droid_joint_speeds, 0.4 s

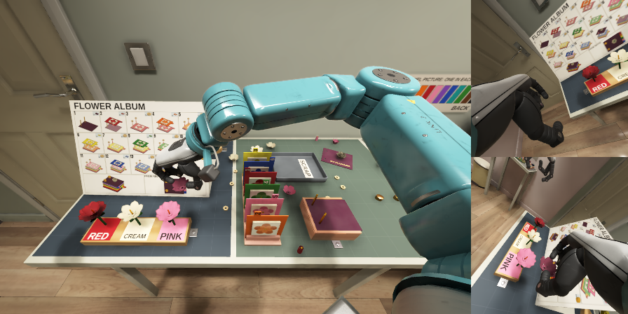R joints 114 41 -92 123 73 -58 43, 481 -49 154, 4 4 -100, 68 73 6, 18, tips 17 23 106, 17 68 108, 6 44 68. L joints 130 76 -98 119 85 -70 32, 506 321 202, 0 0 -100, -97 23 0, 38, tips 15 -11 114, 15 -83 115, 6 -43 74. Torso joints 196. Base. Head -28 40. Camera 192 -40 459, 68 -36 -64, -47 -88 0

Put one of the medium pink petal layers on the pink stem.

[-0.15, -0.29, -0.04, -0.14, -0.16, 0.10, -0.03, 0.83, 0.000, 0.000, 0.000, 0.000, 0.000, 0.000, 0.000, 0.000, 0.000, 0.00, 0.00, 0.00, 0.00, 0.00, 0.00, 0.00, 0.61, 0.000, 0.000, 0.000, 0.000, 0.000, 0.000, 0.000, 0.000, 0.000, 0.000, 0.000, 0.000, 0.000, 0.00, 0.00]
